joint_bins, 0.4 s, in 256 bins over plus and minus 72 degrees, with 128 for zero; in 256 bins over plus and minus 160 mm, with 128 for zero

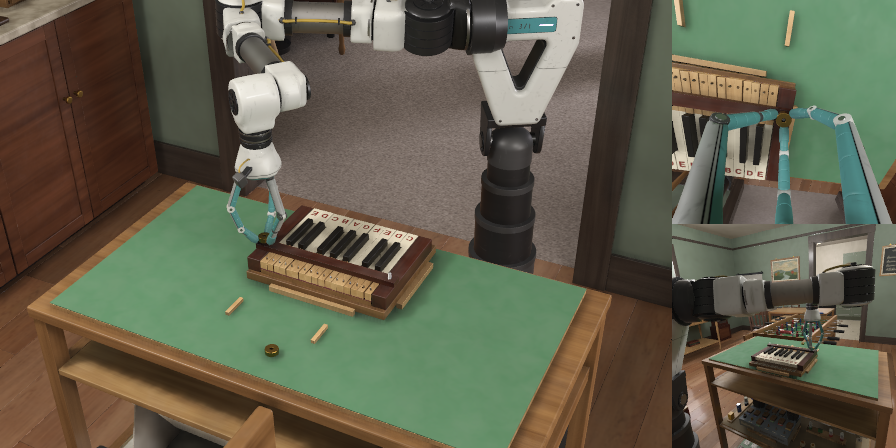R joints 77 102 -76 122 92 -87 162, 359 -556 87, 0 0 -100, -78 -63 0, 20, tips 0 -17 199, 15 8 199, -14 8 199. Torso joints 340. Base. Camera 1845 -456 1072, -84 2 -54, 4 100 -3

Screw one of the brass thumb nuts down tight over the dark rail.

126 128 130 127 129 128 71 40 128 124 129 132 130 129 124 131 129 128 128 128 128
